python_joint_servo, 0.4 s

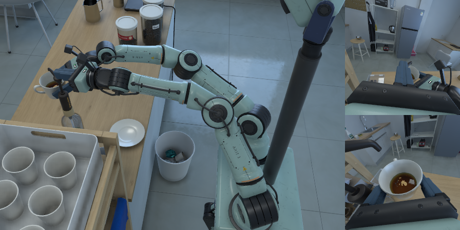R joints 22 53 64 49 126 -39 -14, 712 -162 290, 79 39 -47, 44 -90 0, 83. L joints 113 -62 97 62 72 19 149, 645 -93 420, 96 -21 -20, -21 -98 0, 0. Torso joints 339. Camera 210 660 1166, 6 -65 -76, -99 -12 3
right.servo_j([0.385, 0.923, 1.113, 0.856, 2.196, -0.688, -0.244])
right.gripper.move(0.083)
left.servo_j([1.969, -1.077, 1.701, 1.082, 1.251, 0.327, 2.601])
left.gripper.move(0.000)
torso.move(0.339)

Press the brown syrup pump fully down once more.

right.servo_j([0.388, 0.921, 1.114, 0.861, 2.196, -0.684, -0.242])
right.gripper.move(0.074)
left.servo_j([1.979, -1.093, 1.644, 1.029, 1.216, 0.392, 2.682])
